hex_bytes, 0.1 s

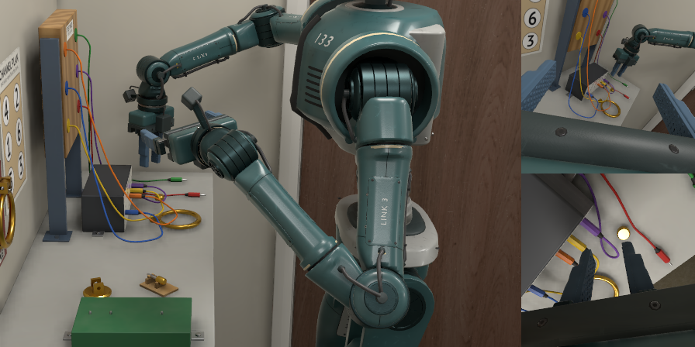R -231 661 1894, -4 100 -1, 53 3 85, 32. L -124 434 1419, -47 7 88, 87 -17 47, 110. Base. Camera 763, 1 34 94, 100 -4 0

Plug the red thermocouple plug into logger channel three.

7C88757E17FB7F7A61B63800800800800800800000800800800
